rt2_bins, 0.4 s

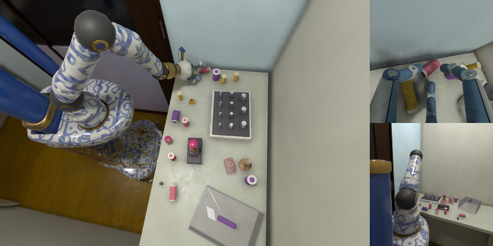R 550 266 47, 64 46 -61, 65 -75 12, 42, tips 0 -29 147, 25 15 146, -25 15 146. Base. Camera 578 -327 831, -11 35 -93, 99 3 -10

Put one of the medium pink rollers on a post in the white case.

0 138 135 117 128 128 128 188 128 129 128 127 127 128 129 127 128 128 128 128
